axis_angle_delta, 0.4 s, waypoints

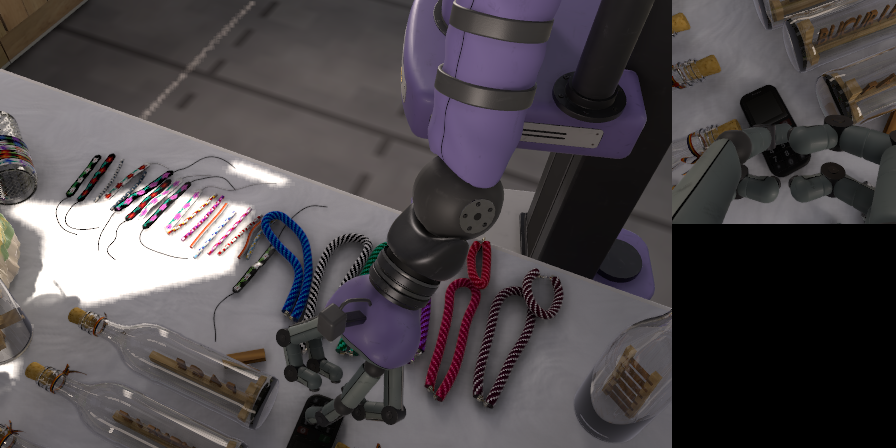R 218 581 36, 42 52 -75, 78 -63 0, 0, tips 0 0 147, 18 11 108, -18 11 108, -18 -11 108. Camera 167 821 647, 8 -61 -79, -99 -14 0

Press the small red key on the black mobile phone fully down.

position: 0.6 0.8 -0.3; thumb: 0.0 -0.1 0.0; index: 0.0 0.1 0.0; middle: 0.0 0.0 0.0; ring: 0.0 0.0 0.0
